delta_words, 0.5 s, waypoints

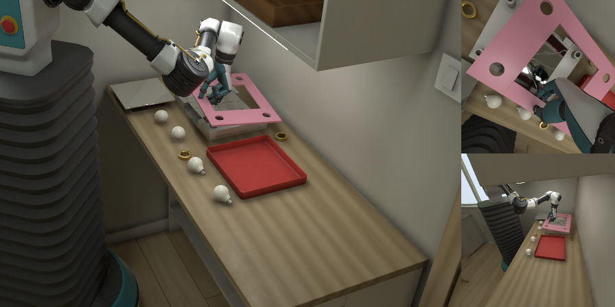R -40 907 1692, -71 65 -29, 60 76 24, 5, tips 15 46 122, 23 66 125, 6 66 125, -10 43 56, -22 42 51. Base. Camera 1033, 3 55 83, 100 -6 0

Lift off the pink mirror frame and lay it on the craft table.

R up 1 near 1 tipaway 1 tipright 1 close 5t502511495i500491497m500491496r500500500l500500500 B416483352
